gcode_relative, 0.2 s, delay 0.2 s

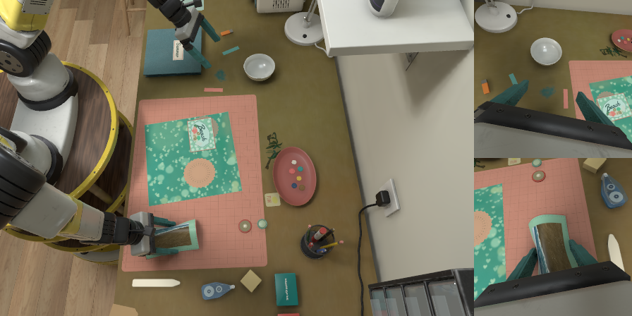R 453 -314 18, 49 6 -87, 13 -99 1, 73. L 586 299 135, 52 -14 -84, -26 -97 0, 110. Camera 680 -512 1024, -2 41 -91, 100 -3 -3

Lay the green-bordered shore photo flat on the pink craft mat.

T1 G91 G1 X0.3 Y0.4 Z4.9 A0.0 B0.0 C0.0 S70.0
